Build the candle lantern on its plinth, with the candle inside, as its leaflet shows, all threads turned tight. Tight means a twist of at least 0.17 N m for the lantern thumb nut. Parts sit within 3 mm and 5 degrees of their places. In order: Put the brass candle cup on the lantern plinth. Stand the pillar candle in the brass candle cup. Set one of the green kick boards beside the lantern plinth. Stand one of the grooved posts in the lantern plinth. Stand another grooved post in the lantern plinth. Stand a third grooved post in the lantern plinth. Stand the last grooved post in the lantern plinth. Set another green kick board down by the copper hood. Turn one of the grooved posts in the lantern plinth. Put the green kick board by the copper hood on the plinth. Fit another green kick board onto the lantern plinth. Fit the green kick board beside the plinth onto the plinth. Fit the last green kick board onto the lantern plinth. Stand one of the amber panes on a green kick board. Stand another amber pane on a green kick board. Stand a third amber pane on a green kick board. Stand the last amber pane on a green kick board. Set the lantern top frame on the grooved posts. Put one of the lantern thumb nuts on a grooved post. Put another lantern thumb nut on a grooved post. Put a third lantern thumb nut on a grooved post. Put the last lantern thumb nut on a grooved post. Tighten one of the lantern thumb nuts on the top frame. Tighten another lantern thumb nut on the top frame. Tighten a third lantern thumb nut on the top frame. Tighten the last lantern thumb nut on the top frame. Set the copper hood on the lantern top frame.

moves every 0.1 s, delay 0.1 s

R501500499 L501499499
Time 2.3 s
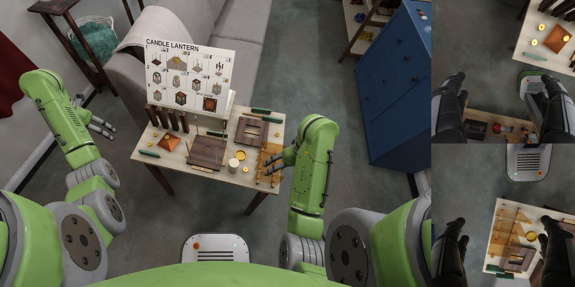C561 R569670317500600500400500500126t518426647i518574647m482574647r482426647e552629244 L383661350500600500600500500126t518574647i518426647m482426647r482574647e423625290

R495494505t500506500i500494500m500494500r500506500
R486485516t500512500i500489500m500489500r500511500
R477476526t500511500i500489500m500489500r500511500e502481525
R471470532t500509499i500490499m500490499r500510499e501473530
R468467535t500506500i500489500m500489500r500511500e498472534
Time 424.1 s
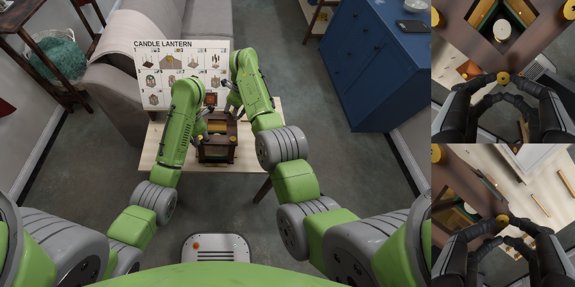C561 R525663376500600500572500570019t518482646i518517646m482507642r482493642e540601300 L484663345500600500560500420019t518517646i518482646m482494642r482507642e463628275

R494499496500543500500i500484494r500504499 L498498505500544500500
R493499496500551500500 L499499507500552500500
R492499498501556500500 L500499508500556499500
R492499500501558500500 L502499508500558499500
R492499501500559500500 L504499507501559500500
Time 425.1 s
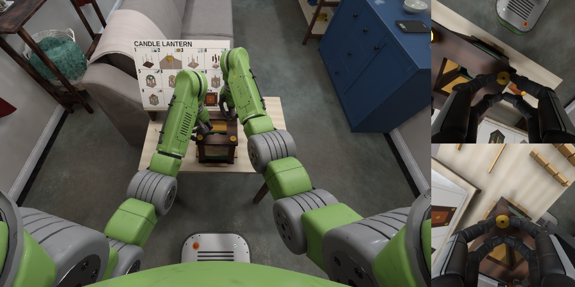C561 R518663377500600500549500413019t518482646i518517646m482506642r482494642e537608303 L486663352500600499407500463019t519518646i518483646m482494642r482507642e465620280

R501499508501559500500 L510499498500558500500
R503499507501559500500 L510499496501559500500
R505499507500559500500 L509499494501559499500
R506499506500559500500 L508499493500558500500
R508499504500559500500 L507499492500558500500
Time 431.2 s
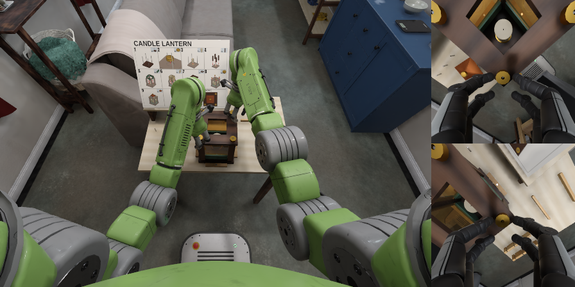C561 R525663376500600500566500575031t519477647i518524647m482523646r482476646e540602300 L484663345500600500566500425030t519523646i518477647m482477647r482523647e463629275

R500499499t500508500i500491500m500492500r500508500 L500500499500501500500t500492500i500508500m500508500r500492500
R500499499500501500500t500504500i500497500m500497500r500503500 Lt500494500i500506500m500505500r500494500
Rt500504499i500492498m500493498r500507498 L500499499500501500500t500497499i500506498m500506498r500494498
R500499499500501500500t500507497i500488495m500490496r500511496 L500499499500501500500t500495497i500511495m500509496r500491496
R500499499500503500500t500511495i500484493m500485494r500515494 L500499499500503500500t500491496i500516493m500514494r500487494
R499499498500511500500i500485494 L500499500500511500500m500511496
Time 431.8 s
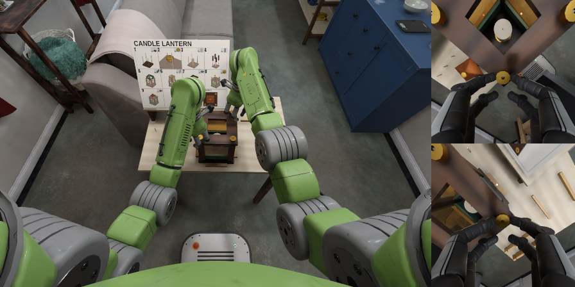C561 R525663377500600500567500574021t518481646i518518646m482514645r482485645e540601301 L484663345500600500565500424021t519518646i518481646m482486645r482515645e463628275

R498498496501521500500t500512496i500484495m500492498r500508498 L499499501500521500500t500490497i500516495m500508498r500492498
R496498496501533500500m500496499r500504499 L498498503500533500500r500496499
R494498496500543500500i500484494 L498498505500543500500
R493499497500551500500m500496498 L499499507500551500500i500517494m500504498
R492499498500556500500 L501499508500556499500
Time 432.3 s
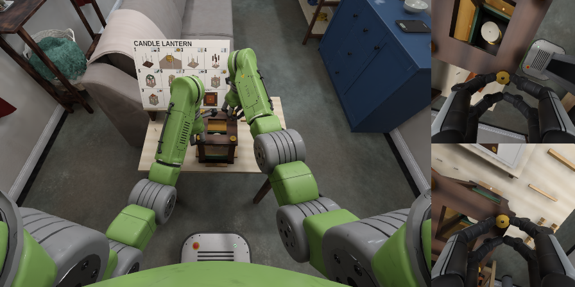C561 R523663375500600500593500537019t518482646i518517646m482506642r482493642e540604300 L483663347500600500526500403019t519517646i518482646m482494643r482507642e463626277

R491499500500559500500 L502499508500559499500
R492499501500559500500 L504499507501559500500
R493499503501559500500 L506499506501559500500
R494499505501559500500 L508499505500559500500
R496499506500559500500 L509499503500558500500
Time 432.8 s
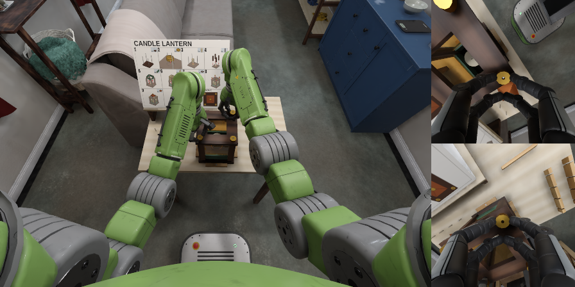C561 R519663376500600500580500440019t518482646i518517646m482506642r482493642e538608301 L484663351500600500430500429019t519517646i518482646m482494642r482507642e464622279

R497499507500559500500 L510499502500559500500
R499499508500559500500 L510499500500559500500
R501499508500559500500 L510499498500558500500
R503499507500559500500 L510499496501558500500
R505499507500558500500 L509499494501559499500i500514494
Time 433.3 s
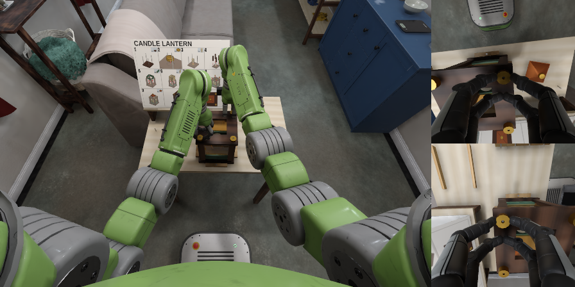C561 R517663380500600500487500401019t518482646i518518646m482506642r482493642e536609305 L489663352500600499403500525019t519518646i518483646m482494642r482507642e466616280

R506499506500558500500 L508499492500559500500
R508499504500559500500 L506499491500558500500
R509499502500559499500 L505500490500559500500
R509499501500559499500 L503499490500559500500t500488495
R510499499500559500500 L501499490500558500500
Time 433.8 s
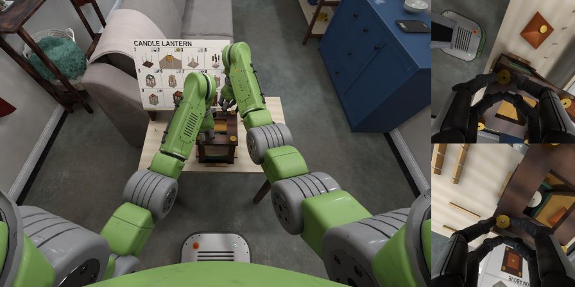C561 R520663383500600499407500462019t518482646i518518646m482506642r482493642e537610308 L492663349500600500474500597019t519518646i518483646m482494642r482507642e466613276

R510499497501559500500 L499499490500559500500
R509499495500559500500 L497499490500559500500t499490496i500516494e497498493
R508499494500558500500e504506498 L496499491500558500500e497505495
R507499492500558500500 L494499492500558500500e497506496
R506499491500559500500e502504497 L493499494500559500500e497503497
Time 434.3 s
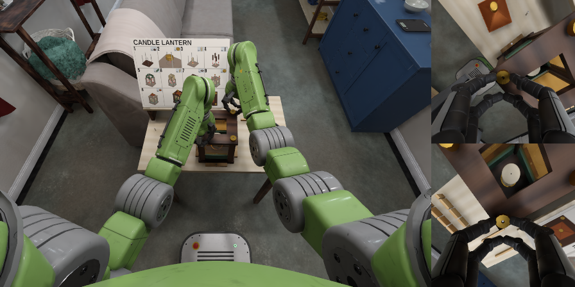C561 R524662383500600500421500562019t518482646i518518646m482506642r482493642e539613308 L491662344500600500571500570019t519517646i518482646m482494642r482507642e464610272

R504499490500559500500e502507495 L492500495500559500500e497503498
R502499490500559500500e501508495 L492499497500559500500
R500499490500559500500e500505498 L492499499500559500500e498501501
R499499490500557500500 L492499501500557500500e498500503
R498499492500548500500e499503498 L494500502500548500500e499501504
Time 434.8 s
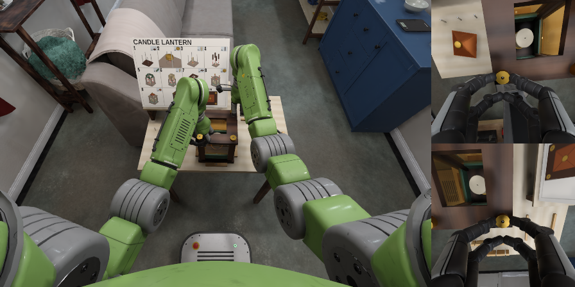C561 R526662379500600500515500599019t518482646i518517646m482506642r482493642e540617305 L486662343500600500596500473019t518516645i518481646m482494642r482507642e462611270

R498499494500536500500e499500500 L496499502500536500500e499500504
R499499496500520500500 L498499501500521500500
hold
hold
R500499499500500500500
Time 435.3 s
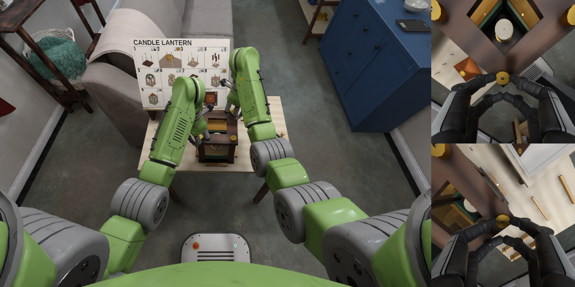C561 R525662377500600500564500577019t518482646i518517646m482506642r482493642e540618303 L484662344500600500568500427019t518517645i518481646m482494642r482507642e462611271

hold
hold
R501499499500498500500t500509497i499488496m500497499r500503499 L500499498500498500500t500493498i500513496m500503499r500497499
R501499499500494500500t500503499i500496499m500499500r500501500 L501499498500495500500t500498500i500505499m500501500r500499500
R502498501500486500500t500499500i500501500m500501500r500499500 L502498497500486500500t500501500i500499500m500499500r500501500
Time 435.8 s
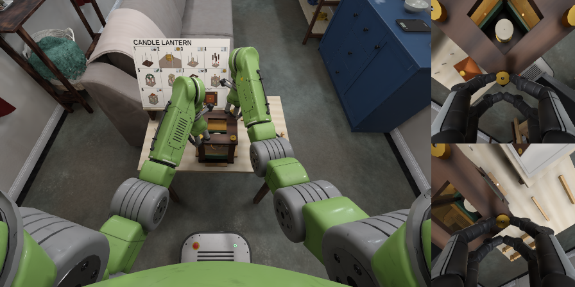C561 R525662377500600500563500578019t518482646i518517646m482506642r482493642e540619303 L484662344500600500569500428019t518517646i518481646m482494642r482507642e462611271

R502497502500475500500t500499500i500501500m500501500r500499500 L504497496500474500500i500499500m500499500r500501500
R502495504500463500500t500498500i500502500m500502500r500498500 L506497495500459500500t500502500i500498500m500498500r500502500
R502495505500454500500t500498500i500502500m500503500r500497500 L508496496500448500500t500502500i500498500m500497500r500503500
R502497506500450500500t500495500i500505500m500508501r500492501 L509497497500442500500t500504499i500497499m500496500r500504500
R500499506500449500500t500496500i500503500m500511503r500489503 L509498499500441500500t500502499
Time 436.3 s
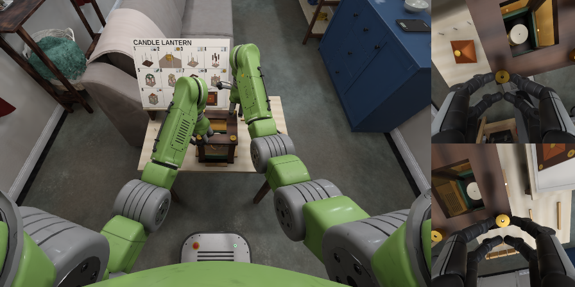C561 R526661379500600500517500599025t518479647i518520647m482508643r482491643e540616305 L487661343500600500597500476025t518519646i518478647m482492643r482509643e463614271

R498499506500449501500t500499500m500511503r500489503 L509499501500441500500t500502500i500499500m500491502r500508502
R496499506500448501500m500508503 L509499503500441500500t500501501m500490503r500509503
R496499505501448500500t500501500m500505501r500495501e498495506 L507500505500440500500t500502501m500490503r500509503e504504507
R494499504501449500500m500503501 L506500506500440500500r500506502
R494498502500449500500m500502500 L504499507500441500500m500496501r500504501
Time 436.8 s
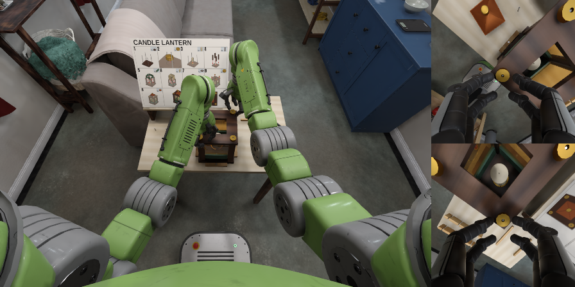C561 R525661383500600500431500573030t518477647i518523647m482521646r482479646e539611308 L491661345500600500568500573030t518523646i518476647m482481645r482519645e465618274

R493498501500448500500 L502498508500441500500
R492500500500449500500 L500499508500441500500
R492499499500449500500 L499500508500440500500e502503511
R492499497500449500500 L497499507500441500500e500500509
R493499496500448500500e497497499 L494499506500440500500e499499507
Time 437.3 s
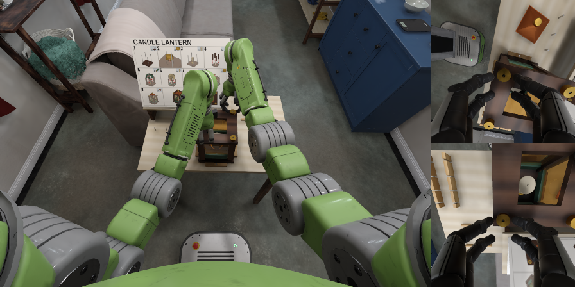C561 R521661384500600499401500490030t518477647i518523647m482523646r482477646e537608309 L492661349500600499470501595031t518523646i518477647m482477646r482523646e467621280

R494500494500449500500 L493499505500440500500e498502507
R494499493500449500500e499501500 L492500504500441500500e498500504
R495500492500449500500e498498496 L491500502501441500500
R497502492500450500500 L491502500500443500500
R498503492500457500500 L493503499500452500500
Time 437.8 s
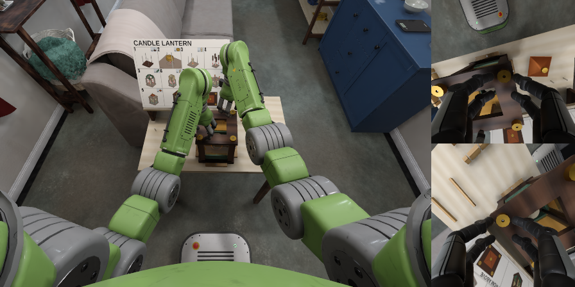C561 R518662382500600500448500414030t518477647i518523647m482523646r482477646e536608307 L488662352500600500402500519031t518523646i518477647m482477646r482523646e466622281

R499502494500466500500 L495503498500464500500
R500502496500480500500 L497501498500480500500
L499500498500493500500
R500499498
hold
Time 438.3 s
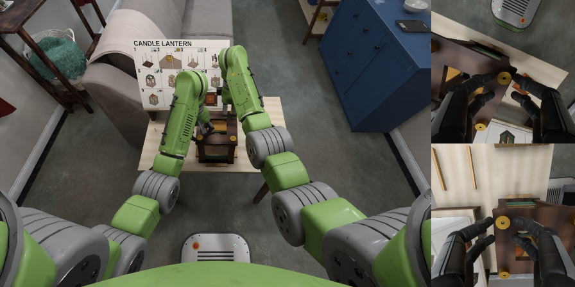C561 R517663380501600500496500400030t518477647i518523647m482523646r482477646e536609305 L486663352501600500406501465031t518523646i518477647m482477646r482523646e465625282

L500499499
Rt500503500i500497500m500498500r500501500 Lt500499500i500502500m500502500r500499500
R499499499500498500500t500508500i500492500m500493500r500507500 L500499499500502500500t500493500i500508500m500507500r500493500
R499498498500497500500t500508500i500492500m500492500r500508501 L500499499500503500500t500491500i500508500m500508500r500492500
R499498498t500504499i500494498m500494499r500506499 L499499499500503500500t500497499i500506498m500505499r500495499
R499498498t500507496i500489495m500491496r500509496 L500498499t500495497i500509496m500508496r500492496
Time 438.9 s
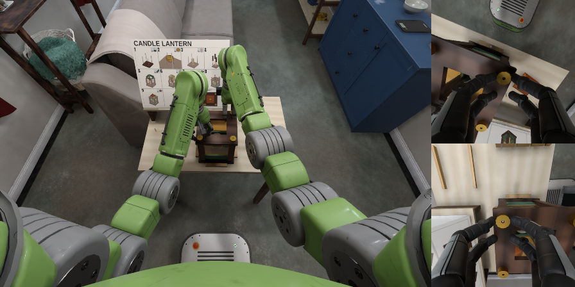C561 R517663379501600500498500400021t518481648i518519647m482517646r482483647e536608305 L486663352500600500405500468021t518519647i518482647m482483646r482517646e465625282

Rt500512495i500484493m500487494r500513494 L500498499500501500500t500491495i500515493m500512494r500488494
R499498499500502501500 L500498500501502500500t500491497r500490496
R499498500500510500500t500513496i500483494m500492498 L501498499501510500500t500489497i500515495m500508498r500492498
R500498501501520500500r500504499 L503498499500520500500
R501498503501532500500m500496499 L505498499500532500500
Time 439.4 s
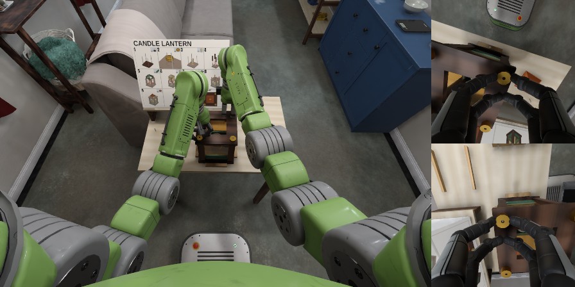C561 R517663380500600499489500401019t518482647i518517646m482506642r482493642e535608305 L486663352500600500402500478019t518518646i518483646m482494642r482507642e465625281

R502498504500542500500 L506498499500542500500t500489496i500515494
R503498505500545500500 L508498498500550500500
R503498504500545500500 L508499496500554500500
R504498503500544500500 L508499494500557500500
R505498502500543500500 L507498493500557500500
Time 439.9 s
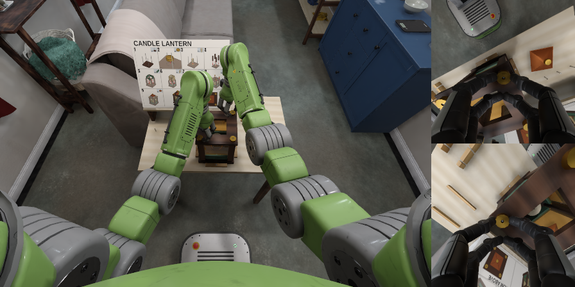C561 R518663383500600500425500434019t518482647i518517647m482506642r482493643e536609307 L490663351500600500418500557019t518518646i518483646m482494642r482507642e466622281

R506499501500543500500 L505498492500556500500
R506498500500544500500 L504499491500556500500
R506498499500544500500 L502499490500556500500
R506499498500542500500 L501499490500555499500
R504498498500528500500 L500499493500537500500
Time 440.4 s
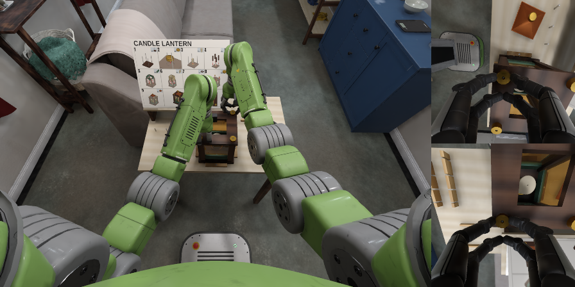C561 R521663384500600500400500505019t518482647i518517646m482506642r482493643e537610308 L492663347499600500505500600019t518518646i518483646m482494642r482507642e466618277

R501498498500512500500 L500499496500515500500
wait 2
Rt500511495i500487495 Lt500492497i501514495
Rt500505498i500494498m500499499r500501499 Lt500497499i500506498m500501499r500499499
Rt500499500i500501500m500501500r500499500 Lt500501500i500499500m500499500r500501500
Rt500499500m500501500 Lt500501500i500499500
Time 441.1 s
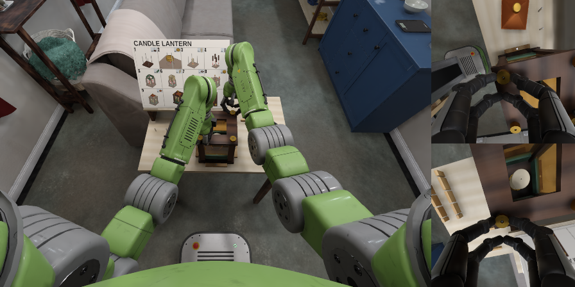C561 R522663384500600500403500523020t518481647i518517647m482506642r482493643e538611308 L492663346500600500527500596020t519518646i518482646m482493642r482507642e465617275

Rt500499500i500502500m500502500r500498500 Lt500502500i500499500m500498500r500502500
Rt500499500i500502500m500502500r500498500 L500499499500500500500t500502500i500498500m500497500r500502500
Rt500497500i500505500m500506501r500494501 Lt500504500i500496500m500494501r500505501
Rt500496499i500505500m500511502r500490502 Lm500489503r500510503
Rt500498499m500512503r500489503 Lt500502500m500489503r500511503
Rm500510503r500491503 Lm500491503r500510503
